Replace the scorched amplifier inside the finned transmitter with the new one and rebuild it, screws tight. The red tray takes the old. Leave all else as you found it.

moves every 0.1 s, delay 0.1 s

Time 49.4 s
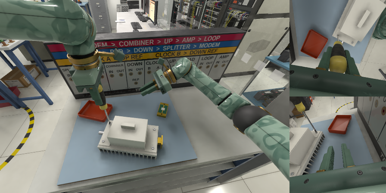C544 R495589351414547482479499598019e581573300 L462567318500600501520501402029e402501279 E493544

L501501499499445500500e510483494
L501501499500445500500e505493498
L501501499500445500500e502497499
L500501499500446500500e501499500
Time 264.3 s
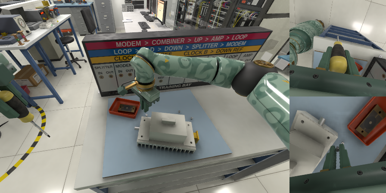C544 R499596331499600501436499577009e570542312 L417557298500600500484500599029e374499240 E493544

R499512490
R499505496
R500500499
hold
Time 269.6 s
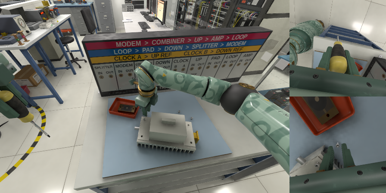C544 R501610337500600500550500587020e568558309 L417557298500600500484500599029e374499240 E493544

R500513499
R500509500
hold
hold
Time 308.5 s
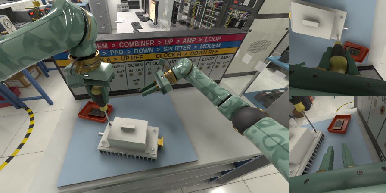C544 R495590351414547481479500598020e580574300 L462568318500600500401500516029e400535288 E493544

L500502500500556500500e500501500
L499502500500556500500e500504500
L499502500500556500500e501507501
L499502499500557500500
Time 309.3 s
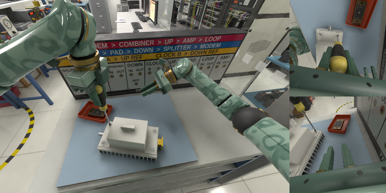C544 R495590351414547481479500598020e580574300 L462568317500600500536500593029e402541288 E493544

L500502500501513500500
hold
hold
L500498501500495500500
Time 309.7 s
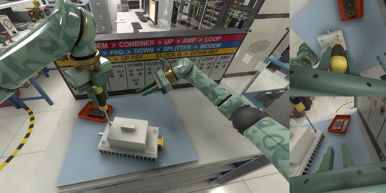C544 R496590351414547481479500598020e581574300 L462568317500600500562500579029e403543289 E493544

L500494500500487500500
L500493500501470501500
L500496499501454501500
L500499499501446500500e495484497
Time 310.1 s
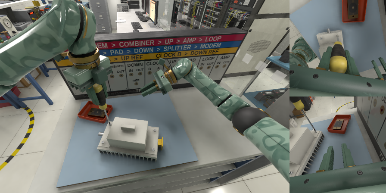C544 R496590350414547481479500598020e581574299 L462566317499600500542500591029e402539289 E493544

L499499500500445500500
L499499500500445500500
L500499500501444500500
L500499499501444500500
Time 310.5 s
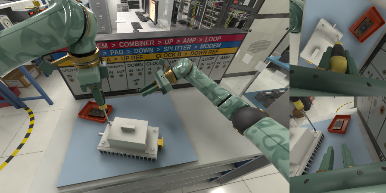C544 R496590351414547481479500598020e580574300 L462566317499600500462500593029e400531287 E493544

L500499499500445500500
L499499499500445500500
L499499500500445500500
L500499500500444500500
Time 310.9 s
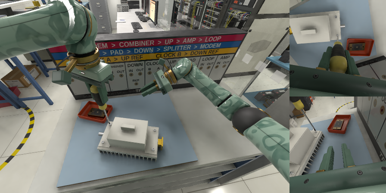C544 R495590351414547481479500598020e580574300 L462567317500600500406500534029e398522285 E493544

L500499500500444501500
L499498499500445501500
L499498499501445500500
L500499499501444500500
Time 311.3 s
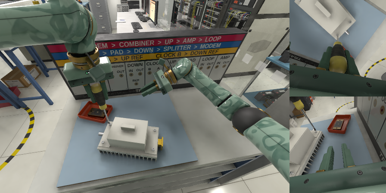C544 R495590351414547481479500598020e580574300 L462566318500600500412500453029e399512282 E493544

L500499499500444500500
L500499500500444500500
L499499500500445501500
L499499499500445501500
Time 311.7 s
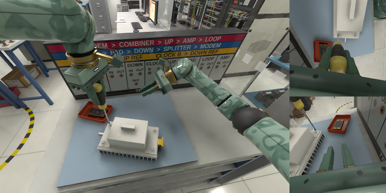C544 R495590351414547481479500598020e580574300 L462566318500600501476501403029e401504279 E493544

L500499499500445500500
L500499499500444500500
L500499499500444500500e508485494
L500499500500444500500e504494498
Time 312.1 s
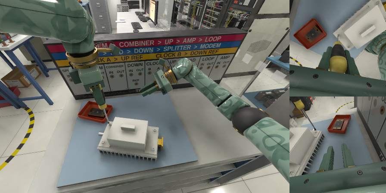C544 R495590351414547481479500598020e580574300 L461566318500600500556500417029e405495276 E493544

L500499500500445500500e500500500
L499499500500445500500e500499499
L499499499500445500500e500499499
L500499499500445501500e500500500
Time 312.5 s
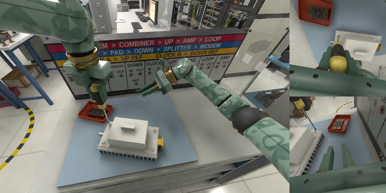C544 R495590351414547481479500598020e580574300 L461566318500600500599500486029e406493275 E493544

L500499499500445501500e500501501
L500499500501444500500e499502501
L500499500501448500500e501498499
L500499499500468500500
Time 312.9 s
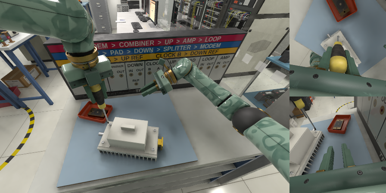C544 R496590351414547481479500598020e580574300 L461566318500600500577500564029e406493275 E493544

L500499499500488500500
hold
hold
L502501498
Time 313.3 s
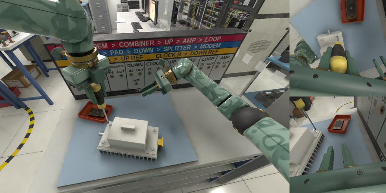C544 R495590351414547481479500598020e580574300 L461566318500600500555500584029e406492275 E493544

L504502497
L503503498
L501503499
L500504499500502500500
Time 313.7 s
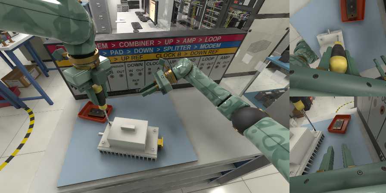C544 R495590351414547481479500598020e580574300 L462567317500600500555500584029e407492275 E493544

L500503499500504500500
L500502500500509500500
L500502500500517500500
L500502500500532500500
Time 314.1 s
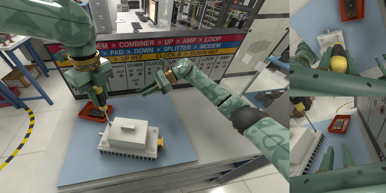C544 R495590351414547481479500598020e580574300 L462568317500600500559500581029e406494276 E493544

L499502499500547500500
L499502500500555499500
L499502500500556499500
L499502500500556500500
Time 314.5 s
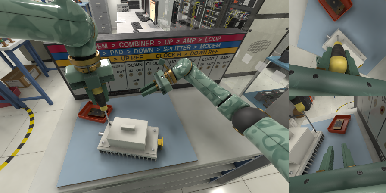C544 R495590351414547481479500598020e580574300 L462568317500600500596500529029e403501279 E493544

L500502500500556500500
L500502500500556500500
L499502500500556499500
L499502499500556499500
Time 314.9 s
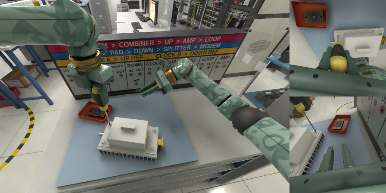C544 R495590351414547481479500598020e580574300 L462568317499600500586500449029e400510282 E493544

L499502499500556499500
L500502500500556500500
L500502500500556500500
L499502499500556500500
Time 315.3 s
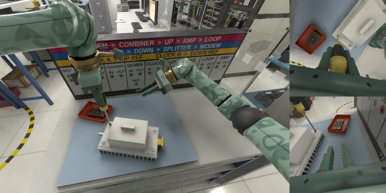C544 R495590351414547481479500598020e580574300 L462568317500600500531500405029e398518284 E493544

L499502499500556499500e499527505
L499502500500556499500
L500502500500556500500
L500502499500556500500
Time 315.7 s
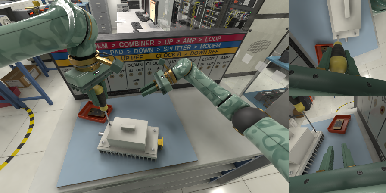C544 R495590351414547481479500598020e580574300 L462568317500600500443500418029e399528286 E493544

L499502499500556500500
L499502500500556499500e502515502
L499502500500556500500e501507501
L500502499500556500500e500502500
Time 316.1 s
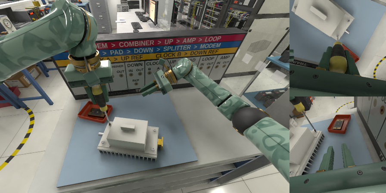C544 R495590351414547481479500598020e580574300 L462568317500600500401500487029e400535287 E493544

L499502499500556500500e499501499
L499502500500556500500e498501499
L499502500500555500500e500500500
L499502500500556501500e500500500
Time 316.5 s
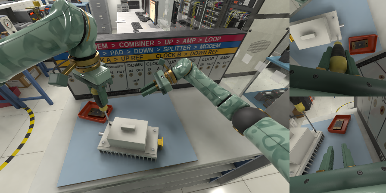C544 R495590351414547481479500598020e580574300 L462568318500600500417500556029e400536288 E493544

L499502500500556500500e500503500
L499502500500556500500
L499502500501556500500
L499502500501556500500
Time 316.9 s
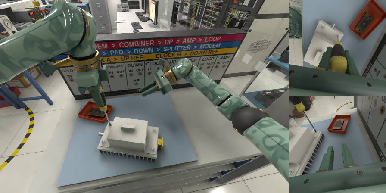C544 R495590351414547481479500598020e580574300 L462568318500600499495501600029e400537288 E493544

L500502500501552500500
L500502500501533500500
hold
hold
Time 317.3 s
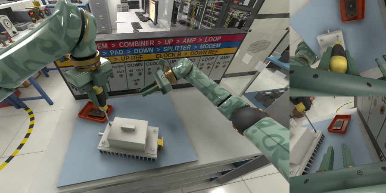C544 R495590351414547481479500598020e580574300 L462568317500600500560500580029e402543289 E493544

hold
L500497500500496500500
L500493500500488500500
L500494499501470500500e497488499
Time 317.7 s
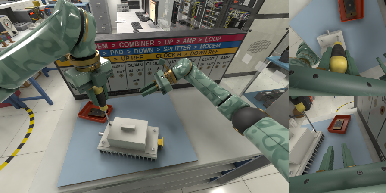C544 R495590351414547481479500598020e580574300 L462568318500600500560500580029e402543289 E493544

L500497499501454501500e496486498
L500499500500446500500
L499499500500444500500
L499499499500444500500
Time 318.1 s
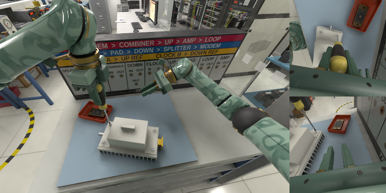C544 R495590351414547481479500598020e580574300 L462567318500600500503500600029e401536288 E493544

L500498499500445500500
L500498500500445500500
L500499500500444501500
L499499500500445501500
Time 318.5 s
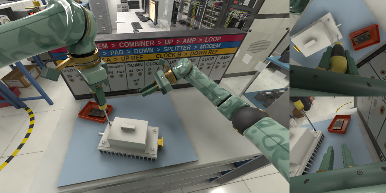C544 R495590351414547481479500598020e580574300 L462567318500600500427500569029e399527286 E493544

L499499500501444500500
L500499499501445500500
L500499499500445500500
L500499499500445500500
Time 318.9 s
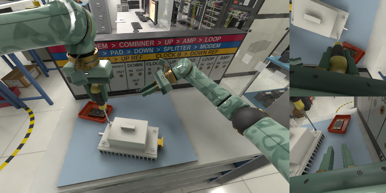C544 R495590351414547481479500598020e580574300 L462567318500600500400500492029e398517283 E493544

L499499500500445501500
L499499500500444501500
L500499499500444500500
L500499499500444500500
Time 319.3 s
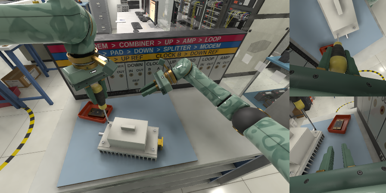C544 R495590351414547481479500598020e580574300 L461567318500600500431500428029e400508281 E493544

L500499499500444500500
L499499500500445501500
L499499500500445501500
L500498500500445500500
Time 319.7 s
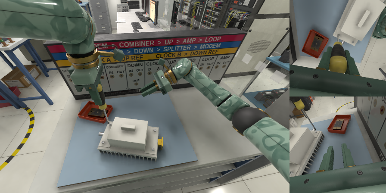C544 R495590351414547481479500598020e580574300 L461567318500600500518500402029e402500278 E493544

L500498499500444500500e509485494
L500499499500444500500e503494497
L500499500500445500500e500500500
L499499500500445500500e500500500
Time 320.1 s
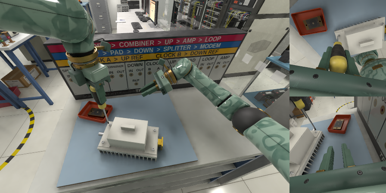C544 R495590351414547481479500598020e580574300 L461566318500600500586500448029e405494275 E493544

L499499499500444501500e501499500
L500499499500445501500e500500500
L500499500500445500500e499501500
L500500500500444500500e498502500
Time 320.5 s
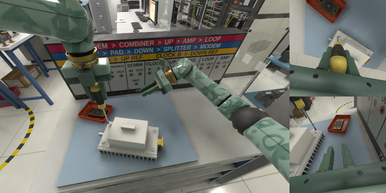C544 R496590351414547481479500598020e580574300 L461566318500600500598501518029e406494275 E493544

L499499500500448500500e501498499
L500499499501468501500
L500499499501489501500
L500499499500498500500
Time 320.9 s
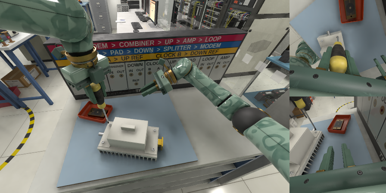C544 R496590351414547481479500598020e580574300 L461566318500600500556500583029e406493275 E493544

hold
hold
L503501498
L505502497
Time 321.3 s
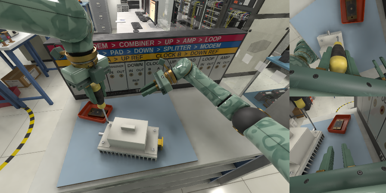C544 R496590351414547481479500598020e580574300 L461566318500600500554500584029e406492275 E493544

L504503497
L501504498
L500504499500502500500
L500503500500505500500
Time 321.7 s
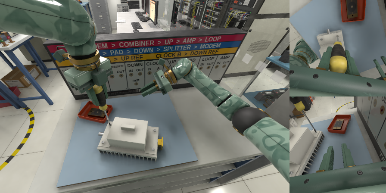C544 R495590351414547481479500598020e580574300 L462568317500600500554500584029e407493275 E493544

L500502500500510500500
L500502499500516499500
L500502499500532499500
L500502499500547499500
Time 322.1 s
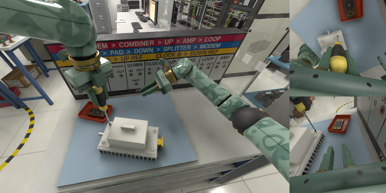C544 R495590351414547481479500598020e580574300 L462568318500600500566500575029e406495276 E493544

L500502500500555499500
L500502499500556499500
L499502499500556499500
L500502499500556499500
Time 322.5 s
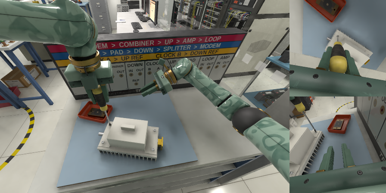C544 R495590351414547481479500598020e580574300 L462568318500600500600500510029e402503279 E493544

L500502499500556500500
L500502499500556500500
L499502499500556500500
L499502500500556500500
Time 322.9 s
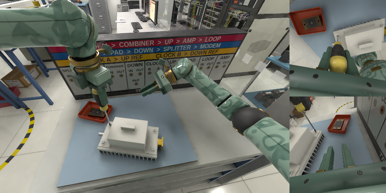C544 R495590351414547481479500598020e580574300 L462568317500600500575500433029e399512282 E493544

L499502500500556500500
L499502500500556500500
L499502499500556500500e500526506
L499502499500556500500
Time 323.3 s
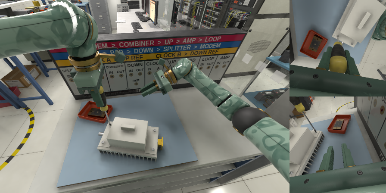C544 R495590351414547481479500598020e580574300 L462568317500600500501500400029e398521284 E493544

L499502499500555500500
L499502499500555500500
L499502499500556500500
L499502500500557500500
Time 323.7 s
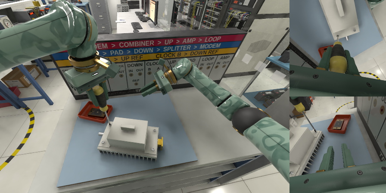C544 R495590351414547481479500598020e580574300 L462569317500600500428500431029e399530286 E493544

L499502500500557500500e503515503
L499502499500556500500e501507501
L499502499501555500500e500503500
L499502499500556500500e500501500
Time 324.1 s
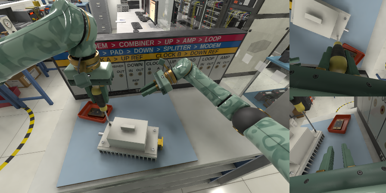C544 R495590351414547481479500598020e580574300 L462568317500600500400500508029e400535287 E493544

L500502500500556500500e500500500
L500502500500556500500e500501500
L499502499500556500500e500504500
L499502499500556500500e500504500
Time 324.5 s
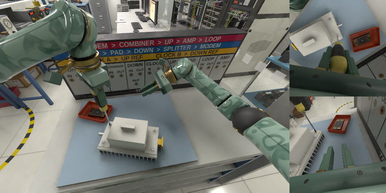C544 R495590351414547481479500598020e580574300 L462569317500600500438500579029e400535287 E493544

L499502500500556500500
L500502500500555500500
L500502500500556500500
L500502499500552500500
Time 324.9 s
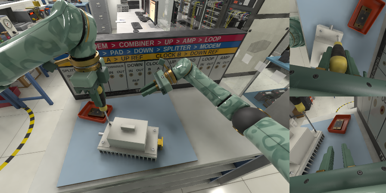C544 R495590351414547481479500598020e580574300 L462569317500600500506500600029e401539288 E493544

L499502499501533499500
L499502499500513499500
L500502500
hold
